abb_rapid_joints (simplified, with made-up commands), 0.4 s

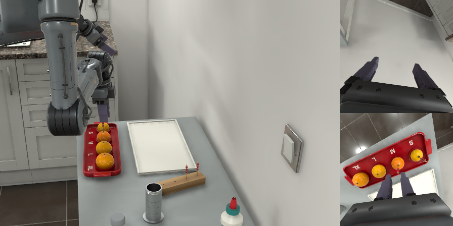R joints -7 20 -58 120 11 -96 81, 222 -33 120, 7 1 -100, 52 86 4, 26. L joints -37 9 8 138 2 -55 -7, 376 342 248, 73 18 -66, 2 96 28, 94. Torso joints 667. Base. Camera -244 -1402 854, 42 79 -45, 89 -46 3
T_ROB_R: MoveAbsJ [-7.2,20.5,-57.8,119.8,10.6,-96.4,80.6], v10, fine, tool0;
T_ROB_R: g_MoveTo 25.6;
T_ROB_L: MoveAbsJ [-36.8,8.5,8.0,137.9,2.5,-54.9,-7.1], v10, fine, tool0;
T_ROB_L: g_MoveTo 94.0;
Set_torso [667.1];
Set_base [0.0,0.0,0.0];

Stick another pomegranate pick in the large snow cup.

T_ROB_R: MoveAbsJ [-17.9,18.5,-36.8,124.5,12.9,-96.9,59.0], v300, fine, tool0;
T_ROB_R: g_MoveTo 28.6;
Set_base [-0.2,-0.1,0.0];
